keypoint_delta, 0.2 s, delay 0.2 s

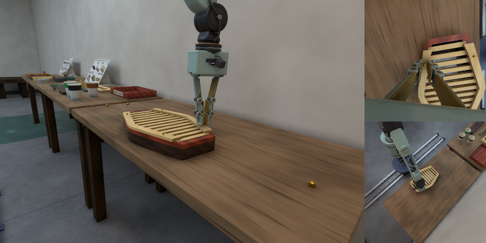R 87 213 754, 0 100 0, -94 0 -35, 15. Camera 307, 1 29 96, 100 -4 0

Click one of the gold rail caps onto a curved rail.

R500509500486501495514501505
